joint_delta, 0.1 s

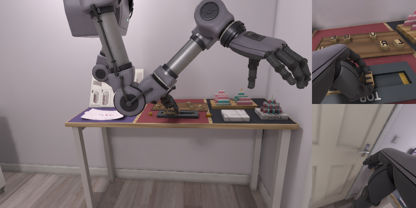R joints 5 0 128 -29 -88 43, 464 -353 354, 32 -3 -95, 60 -76 23, 96, tips 15 -12 123, 26 105 124, 5 106 125, -16 106 122, -40 102 103. L joints -28 8 93 -40 -46 128, 307 402 40, 50 -9 -86, -4 -100 8, 17, tips 14 -23 124, 22 -66 125, 5 -45 63, -12 -43 56, -28 -40 51. Torso joints 697. Base. Camera 178 -827 462, 0 96 -29, 100 -2 -6

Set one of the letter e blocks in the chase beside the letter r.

L501500491495506507485t503484496i499515495m500500500r500500500l500500500 B500500500
